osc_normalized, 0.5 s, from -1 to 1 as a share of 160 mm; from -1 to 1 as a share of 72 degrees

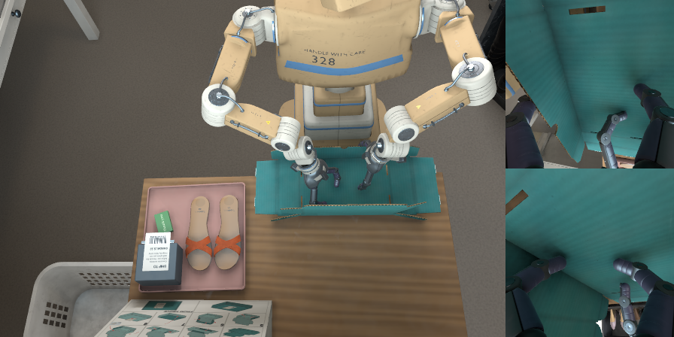R 467 -52 750, 26 40 -88, -84 54 0, 57, tips 0 -37 136, 0 37 137. L 384 44 777, -19 -25 -95, 98 -6 -18, 117, tips 0 66 146, 0 -67 146. Base. Camera 1022 -125 2155, -42 -11 -90, -2 99 -11

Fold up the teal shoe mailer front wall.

[-0.002, 0.000, 0.002, 0.000, 0.000, 0.000, 0.11, 0.000, 0.000, 0.000, 0.000, 0.008, -0.001, -0.018, 0.001, -0.079, 0.000, 0.013, -0.002, -0.80, 0.000, 0.000, 0.000, 0.000, 0.015, 0.004, 0.000, 0.000, 0.000]
